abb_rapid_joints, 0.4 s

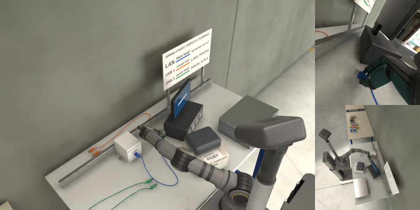R joints -30 67 -49 62 2 59 111, 626 -75 36, 27 -10 -96, -18 -98 5, 8, tips 13 25 104, 18 47 106, 3 45 105. Torso joints 553. Base. Camera -195 674 1219, 57 -52 -64, -70 -71 -4
MoveAbsJ [-30.4,67.1,-49.3,62.2,2.0,58.7,111.4], vmax, fine, tool0;
g_MoveTo 8.2;
Set_thumb [12.7,25.2,104.3];
Set_index [18.1,46.6,105.5];
Set_middle [3.1,45.3,104.7];
Set_torso [552.7];
Set_base [0.0,0.0,0.0];

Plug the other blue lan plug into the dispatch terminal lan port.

MoveAbsJ [-18.9,47.6,-38.8,66.1,12.1,65.5,88.8], vmax, fine, tool0;
g_MoveTo 0.0;
Set_thumb [14.5,43.2,97.3];
Set_index [16.4,34.5,99.5];
Set_middle [4.1,39.4,101.8];
